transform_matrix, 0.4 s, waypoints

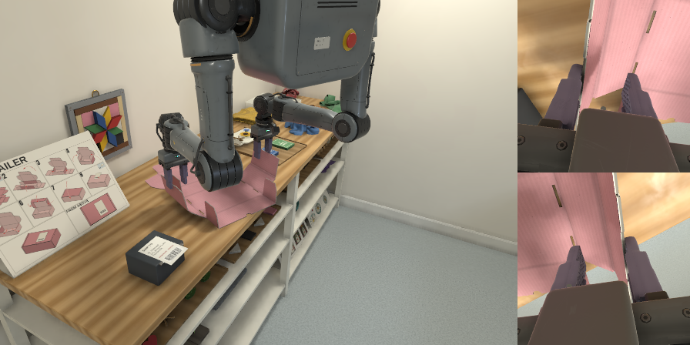R 355 -203 972, 1 0 -100, -1 -100 0, 44. L 358 182 971, 0 0 -100, -1 -100 0, 44. Base. Camera -616 671 1586, 66 -58 -47, -65 -76 3
right matrix: 1.000 -0.011 0.005 0.355 -0.011 -1.000 0.003 -0.203 0.005 -0.003 -1.000 0.972; gripper: 0.044
left matrix: 1.000 -0.011 -0.001 0.358 -0.011 -1.000 0.001 0.182 -0.001 -0.001 -1.000 0.971; gripper: 0.044
base: 0.000 0.000 0.000

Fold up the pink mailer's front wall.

right matrix: 0.991 0.005 0.135 0.335 0.003 -1.000 0.016 -0.190 0.135 -0.016 -0.991 1.005
left matrix: 0.971 -0.241 -0.005 0.339 -0.241 -0.971 0.006 0.151 -0.006 -0.005 -1.000 1.011
